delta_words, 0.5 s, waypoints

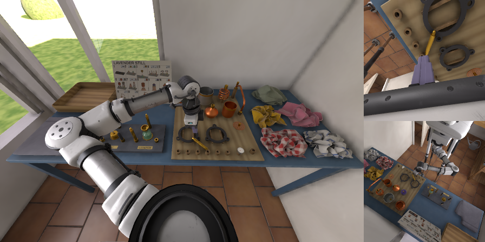R 62 448 356, 18 98 -5, 21 1 98, 0. Base. Camera 607, 0 74 68, 100 0 0

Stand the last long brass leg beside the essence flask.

R right 11 up 1 away 15 tipnear 3 cw 23 tipright 22 open 31 B500500500
